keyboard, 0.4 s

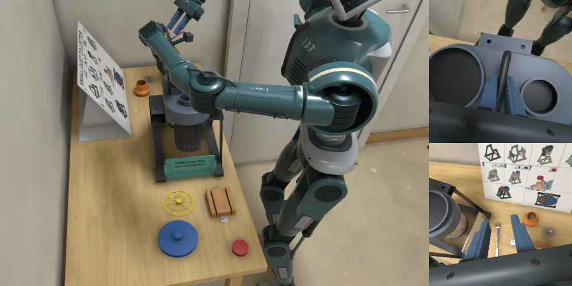R -102 758 1316, -56 69 -45, -62 0 78, 32. L -38 781 1025, 50 86 9, 18 0 -98, 12. Base. Camera 1084, 5 72 70, 100 -6 0

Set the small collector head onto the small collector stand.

L> d2 f8 x12
